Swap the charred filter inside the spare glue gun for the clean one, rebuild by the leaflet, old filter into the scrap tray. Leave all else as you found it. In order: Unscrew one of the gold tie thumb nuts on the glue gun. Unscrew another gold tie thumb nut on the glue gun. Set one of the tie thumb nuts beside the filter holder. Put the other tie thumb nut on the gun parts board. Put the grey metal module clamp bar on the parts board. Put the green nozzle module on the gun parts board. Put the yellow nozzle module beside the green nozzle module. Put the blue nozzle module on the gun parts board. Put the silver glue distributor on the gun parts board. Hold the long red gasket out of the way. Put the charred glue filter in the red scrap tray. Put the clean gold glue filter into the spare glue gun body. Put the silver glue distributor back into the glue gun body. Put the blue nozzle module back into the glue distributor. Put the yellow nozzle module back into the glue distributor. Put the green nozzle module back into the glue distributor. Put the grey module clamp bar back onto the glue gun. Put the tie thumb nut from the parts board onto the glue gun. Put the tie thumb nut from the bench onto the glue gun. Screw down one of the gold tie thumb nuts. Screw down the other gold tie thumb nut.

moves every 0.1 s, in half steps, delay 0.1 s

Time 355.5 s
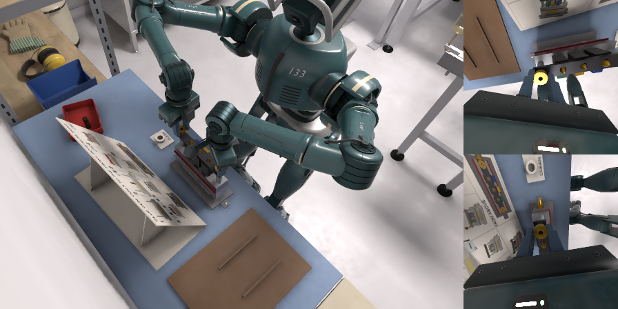C556 R474702409500600500570500571026e446649478 L503701377500600500471500596025e571640346

R500502500498608499500 L501504504503610499500
R500502500498610499500 L501504504503612499500e498518493
R500502500500610500500 L501504503501612498500
R500502500500612500500 L501504503501612498500
R500502500498612499500e508478502 L501504503501612498500
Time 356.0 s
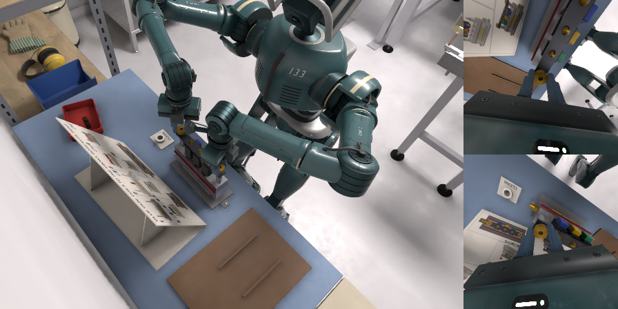C556 R474702409500600500598500482026e447644479 L503701378500600499562501578025e570645344

R500502500498610499500 L499504502501614498500
R500502500498610499500 L499504502501614498500
R500502500499612497500 L499504502501612498500e497514497
R500502500499612497500 L499504502501612498500
R498502499500610500500e515474500 L497504501501612498500
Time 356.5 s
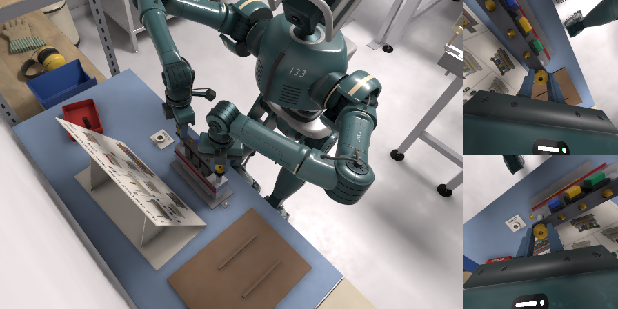C556 R474703409500600500523500403025e450638479 L503702378499600499597501475025e570651342

R498502499498610499500 L497504501501612496500
R498502499498604499500 L497504501501604498500
R498502499498564499500 L497504501501566498500
R498502499500522500500 L497504501501526498500
hold
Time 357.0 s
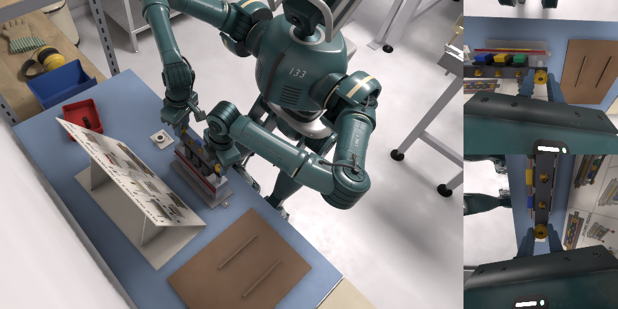C556 R474703409500600500446500416025e453633479 L503702378500600500548500413025e569654342

hold
L498500499500500500500
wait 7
R497502501500498500510 L500500500500498500510
R497502501500488500509 L497502501500488500509
R498500499500470500500 L497504501500472500500
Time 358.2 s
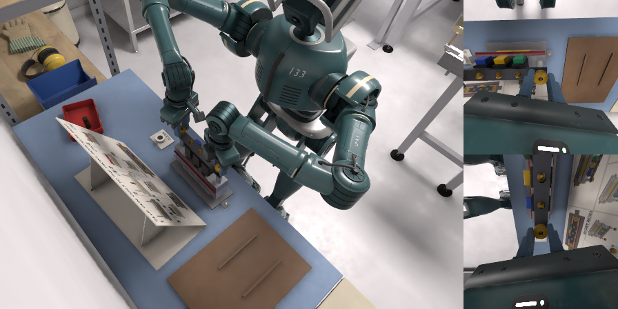C556 R474703409500600501446501416035e452634479 L503702378500600500549500413034e569654342

R501498498500436500500 L500502500500438500500
R501500498500406500500 L500500500500406500500
R500502500500392500500 L500500500499392502500e503484503
R499500502502390501500 L500500500499390502500
R500500500501390503500 L500500500500390500500
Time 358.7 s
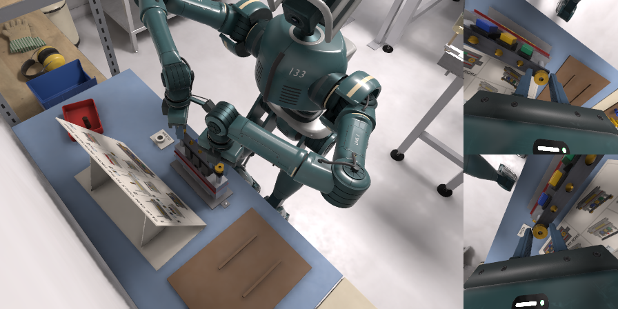C556 R474703409500600500519500402034e449639479 L503702378500600500595500469034e569652342

R500500500499390502500e494516500 L500500500500388500500e503482505
R500500500500388500500 L500500500499388502500
R502500501502388501500 L502500501499390502500
R500500500502390501500 L500500500500390500500
R500500500502390501500e494516498 L500500500500390500500e502478507
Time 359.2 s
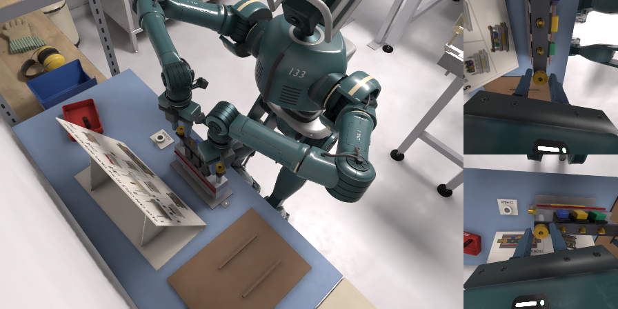C556 R474703409500600500591500458034e448644479 L503702378500600500581500559034e570648343

R500502500500390500500 L499500502500390500500
R500500500500390500500 L500500500499390502500
R500500500502390501500 L500500500499390502500
R500500500502388501500e497512497 L500500500500388500500e501476509
R500502500500388500500 L500500500500388500500
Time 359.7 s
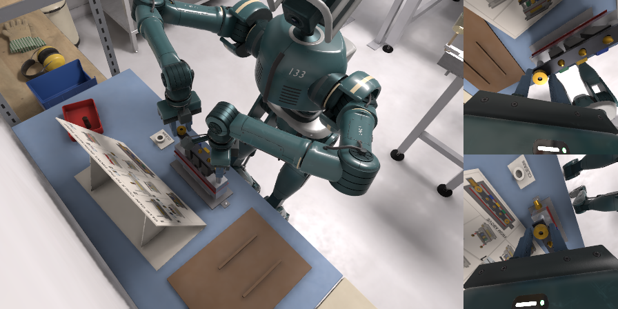C556 R474703409500600501576500565034e446649478 L503702378500600500479500598034e571642345

R500500500500390500500 L500500500498390499500
R500500500502390501500 L500500500498390499500
R501500498502390501500e499510497 L500500500499390502500e503474511
R502502501502390501500 L500500500499390502500
R502500501500390500500 L500500500500390500500
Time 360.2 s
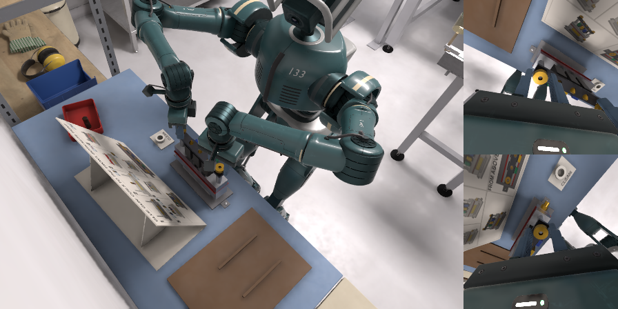C556 R474703409500600500482500598034e445653477 L503702378500600500405500531034e571635348

R500500500500388500500 L500500500500390500500
R498500499502398501486 L500498500500398500486
R500500500502448501500 L500498500500448500500
R500500500500506500500e501492503 L500500500500506500500
R500500500498560499500e503486505 L500502500500560500500e497510495
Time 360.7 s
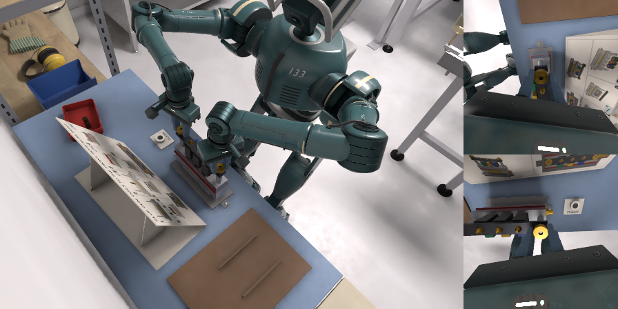C556 R474703409500600501420500560026e445655477 L503702378500600500409500459026e571632350

R500500500498594499500 L500502500500594500500
R500500500498608499500 L500502500501608498500
R500500500498612499500 L500502500501612498500
R500500500498612499500e503484503 L500502500500612500500
R500500500498610499500 L498502499500610500500
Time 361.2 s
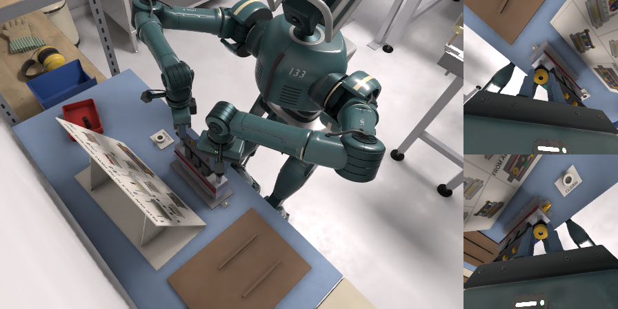C556 R474703409500600500488500599025e445653477 L503702378500600500407500537025e571637347

R500500500498610499500 L497502501501610498500
R500500500498610499500e505482504 L497502501501610498500e496518492
R500500500498610499500 L497502501503610499500
R500500500498612499500 L497502501502612501500
R500500500497612501500 L497502503502612501500
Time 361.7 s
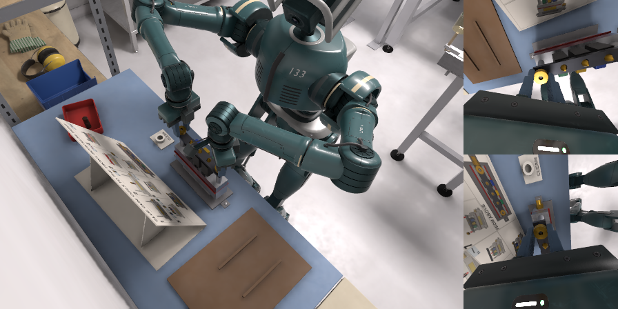C556 R474703409500600501585499552025e446648478 L503702377500600500495500600025e571644344

R500500500497610501500e507480504 L497502503502610501500e497516495
R500500500498610499500 L497502503502610501500
R500500500498610499500 L497502503503612499500
R500500500498610499500 L497502503503612499500
R500500500498612499500e508478502 L498502506503612499500
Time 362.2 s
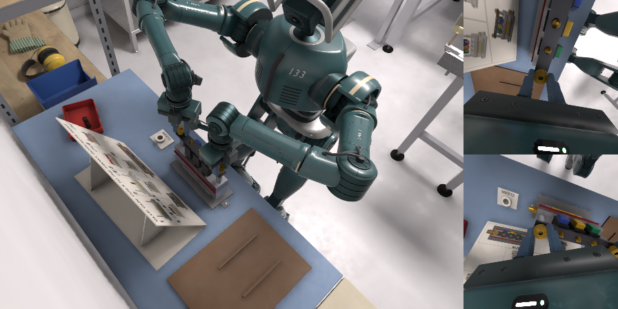C556 R474703409500600501588500452025e448643479 L503702377500600499584500554025e570649343

R498500499498612499500 L498502506503610499500
R498500499498610499500 L498502506503610499500e497514497
R498500499498610499500 L498502506501612498500
R498500499497612501500 L501502504501612498500
R498500499497612501500e514472502 L501502504501612496500
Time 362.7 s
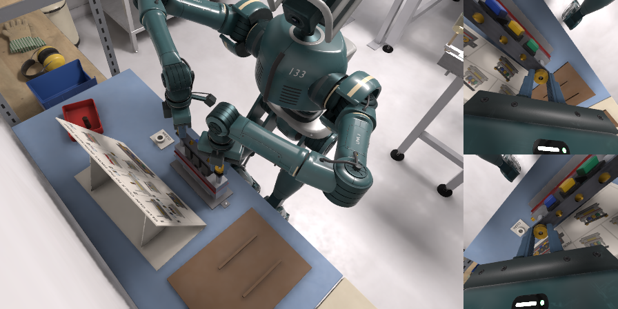C556 R474703409500600501503501400025e450638479 L503702377499600499589500455025e569654342

R498500499497602501500 L501502504501604496500
R498500499498564499500 L501502504501564498500
R498500499498524499500 L501502504501522498500
L501502504501504498500
hold
